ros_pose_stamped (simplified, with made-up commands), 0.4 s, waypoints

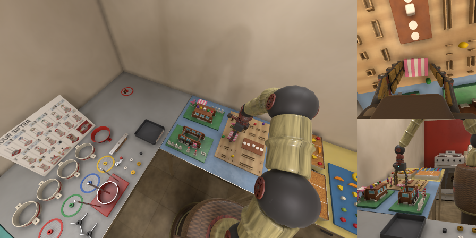R 628 -66 38, 0 0 -100, -92 40 0, 83. Base. Camera 51 206 935, 57 12 -81, 21 -98 0
pose: {position: {x: 0.6276, y: -0.0664, z: 0.0380}, orientation: {x: 0.548, y: -0.836, z: -0.001, w: 0.000}}
gripper: {position: 0.0828}
base: {forward: 0.0000, left: 0.0000, turn_left: 0.000}

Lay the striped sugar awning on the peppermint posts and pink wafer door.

pose: {position: {x: 0.6278, y: -0.0666, z: 0.0383}, orientation: {x: 0.552, y: -0.834, z: 0.000, w: -0.001}}
gripper: {position: 0.0678}
base: {forward: 0.0001, left: 0.0000, turn_left: 0.000}
